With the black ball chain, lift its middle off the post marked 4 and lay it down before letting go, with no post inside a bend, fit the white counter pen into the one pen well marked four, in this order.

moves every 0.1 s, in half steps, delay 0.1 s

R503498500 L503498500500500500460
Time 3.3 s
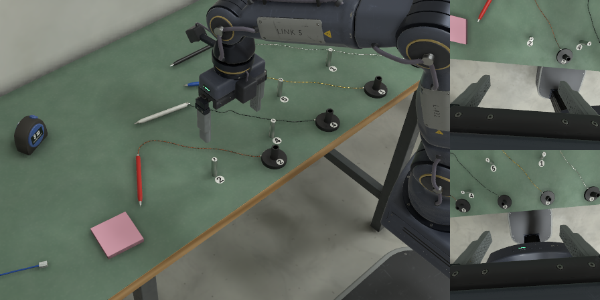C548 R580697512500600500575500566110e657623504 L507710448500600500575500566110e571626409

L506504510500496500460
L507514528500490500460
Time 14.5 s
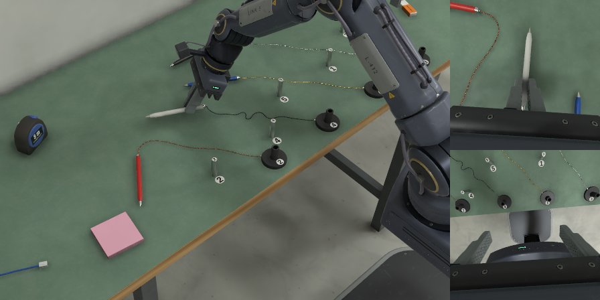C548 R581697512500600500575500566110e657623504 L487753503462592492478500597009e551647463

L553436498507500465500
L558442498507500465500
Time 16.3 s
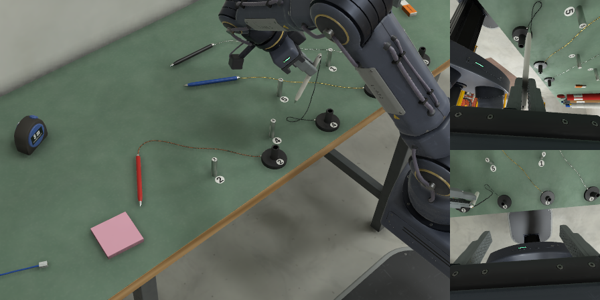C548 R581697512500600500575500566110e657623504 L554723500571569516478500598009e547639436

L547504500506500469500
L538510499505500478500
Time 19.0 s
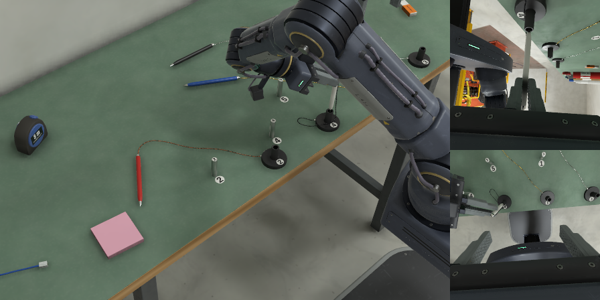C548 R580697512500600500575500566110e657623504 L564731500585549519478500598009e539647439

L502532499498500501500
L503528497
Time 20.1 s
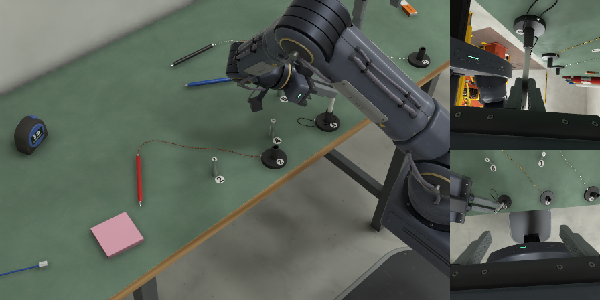C548 R581697512500600500575500566110e657623504 L564738500585550519478500598012e537651441

hold
L500496500
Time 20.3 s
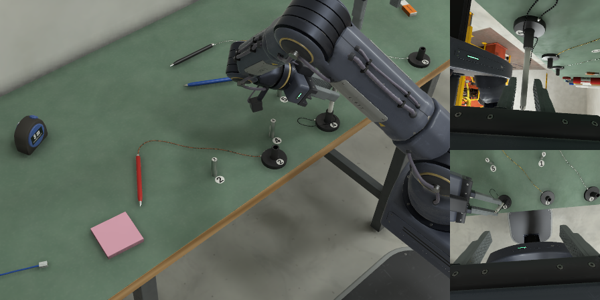C548 R580697512500600500575500566110e657623504 L564738500585550519478500598032e537651441

L486488496
L470478492
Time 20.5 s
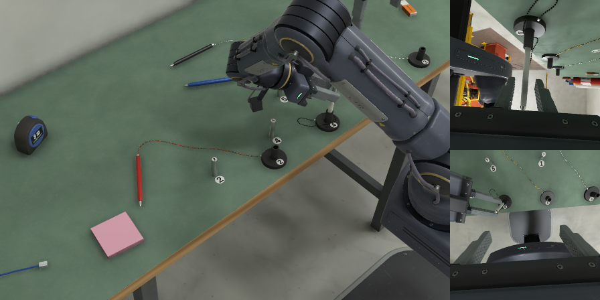C548 R580697512500600500575500566110e657623504 L564738500585550519478500598032e537651441

L453464487499500506500
L442450486497500513500
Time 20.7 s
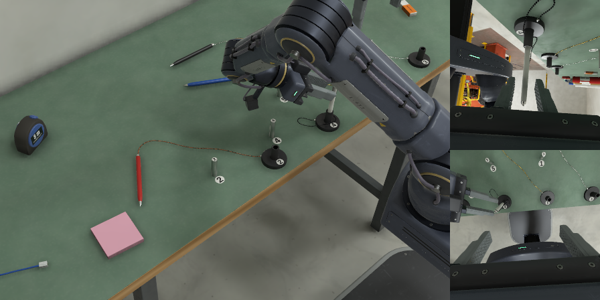C548 R580697512500600500575500566110e657623504 L559735499584550519478500598032e538649439

L443438485495500519500
L447430487495500528500
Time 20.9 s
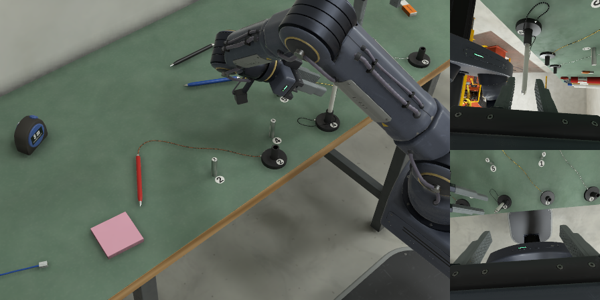C548 R580697512500600500575500566110e657623504 L552729497581555518478500598032e541645436

L454430489493500532500
L458434491492500530500
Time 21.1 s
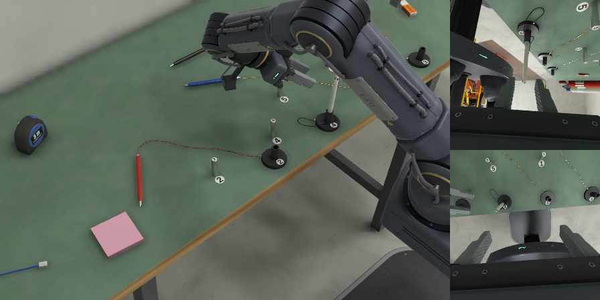C548 R580697512500600500575500566110e657623504 L546721496574565517478499598032e546640434

L470450492494500524500
L481466495496500517500
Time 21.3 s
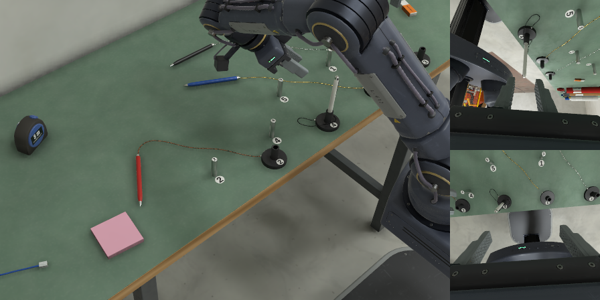C548 R581697512500600500575500566110e657623504 L542714495567573515478500597032e549637432

L492482496
hold
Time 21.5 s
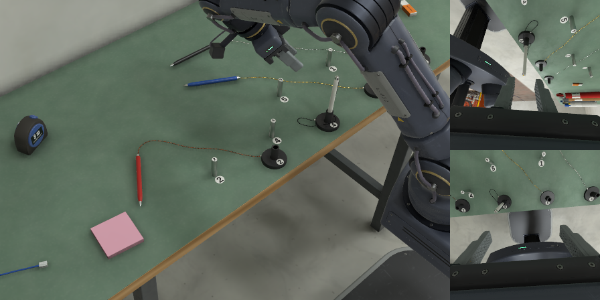C548 R581697512500600500575500566110e657623504 L540712495563576514478500597032e550636432

L502498499
hold
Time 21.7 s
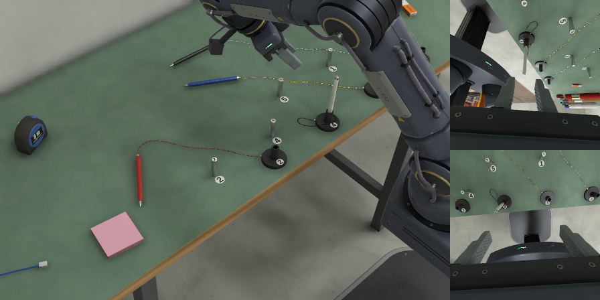C548 R580697512500600500575500566110e657623504 L540711494563576514478500597032e550636432

hold
hold
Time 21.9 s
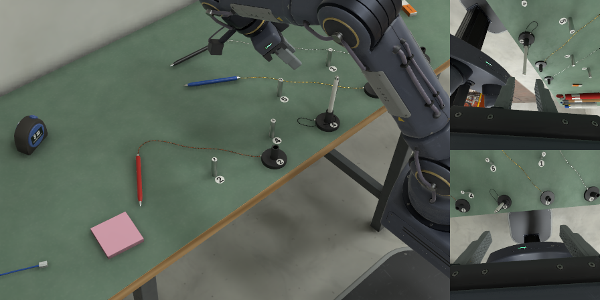C548 R580697512500600500575500566110e657623504 L540711494563576514478500597032e550636432

hold
hold
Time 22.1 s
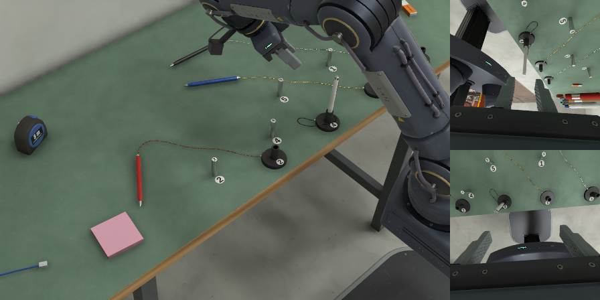C548 R580697512500600500575500566110e657623504 L540711494563576514478500597032e550636432

hold
hold
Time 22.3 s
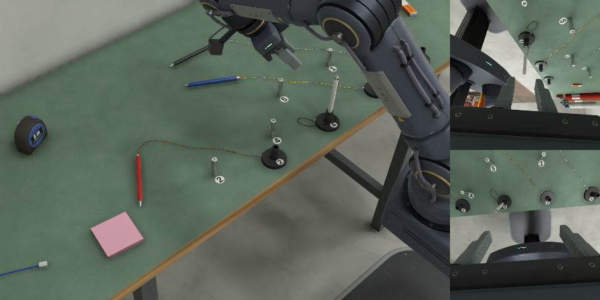C548 R580697512500600500575500566110e657623504 L540711494563576514478500598032e550636432

hold
hold
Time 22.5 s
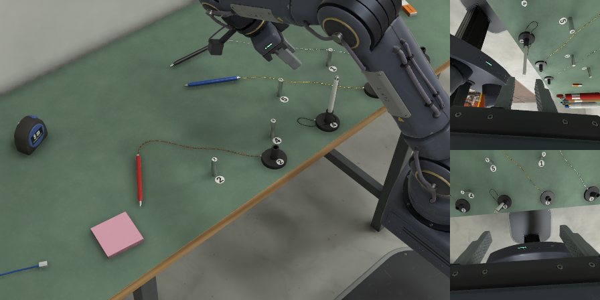C548 R580697512500600500575500566110e657623504 L540711494563576514478500598032e550636432

done
